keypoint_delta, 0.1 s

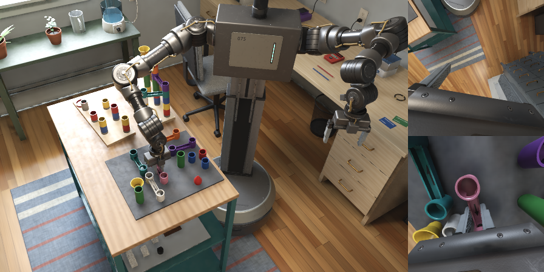R -166 1333 1096, 0 100 0, 86 0 51, 21. L 527 948 933, 0 100 -1, 99 0 -11, 110. Base. Camera 1368, 2 71 70, 100 -3 0

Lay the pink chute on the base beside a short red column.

R500484500518500511482500490 L500500500500500500500500500 B500500500
